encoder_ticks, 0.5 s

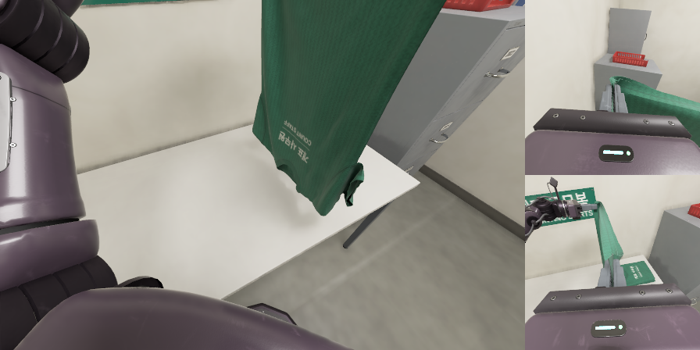R joints 154 43 -90 94 -62 18 -49, 495 -67 710, 77 54 -34, 57 -82 0, 3. L joints 130 29 -104 38 -30 33 -77, 775 224 707, 84 -54 -11, -54 -84 0, 3. Torso joints 705. Base. Head 18 48. Camera 131 25 614, 63 21 -75, 31 -95 0
3802,2534,1021,3112,1339,2256,1491,3,3531,2382,864,2481,1702,2424,1175,3,705,0,0,2048,2253,2594

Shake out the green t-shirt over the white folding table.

3745,2602,1044,3229,1381,2252,1501,6,3521,2471,854,2605,1696,2422,1124,6,705,0,0,2048,2253,2594
